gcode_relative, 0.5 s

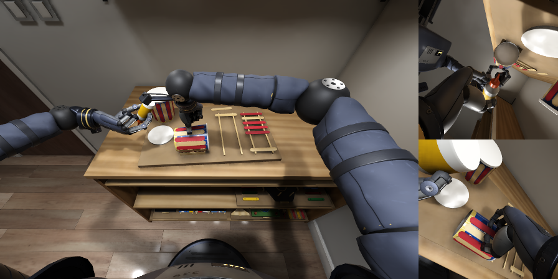R 520 80 112, -22 -11 -97, 97 9 -23, 11, tips 17 29 106, 18 63 107, 6 45 63, -10 43 56, -22 42 50. L 522 226 192, 65 -75 15, 66 64 38, 29, tips 15 -23 125, 24 -67 125, 6 -69 126, -10 -43 55, -22 -42 50. Base. Head 1 50. Camera 127 2 527, 64 1 -77, 2 -100 0

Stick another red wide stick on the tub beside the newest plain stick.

T1 G91 G1 X1.2 Y0.2 Z6.6 A0.0 B0.0 C0.0 S10.8
T1 M100 (index) -1.0 0.8 -0.1
T1 M100 (middle) 0.0 -1.7 8.3
T1 M100 (ring) -0.2 -0.8 4.2
T1 M100 (little) -0.7 -0.8 3.9
T2 G91 G1 X0.0 Y0.0 Z0.0 A0.0 B0.0 C0.0 S14.5
